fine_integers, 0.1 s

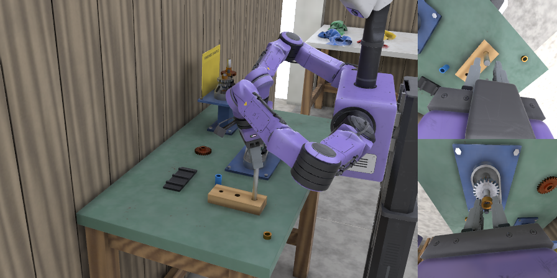R 381 3 135, 3 -23 -97, 99 10 0, 21. L 327 265 162, -22 -11 -97, -44 90 0, 29. Base. Camera 96 1508 807, 26 -87 -42, -95 -30 2
38087,275,13522,19786,21931,-2347,2102,32659,26464,16164,6490,-28272,813,2873,0,0,0

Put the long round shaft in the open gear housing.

38102,300,12909,19753,21906,-2469,1853,32671,26480,15449,6503,-28271,812,2873,1,0,0
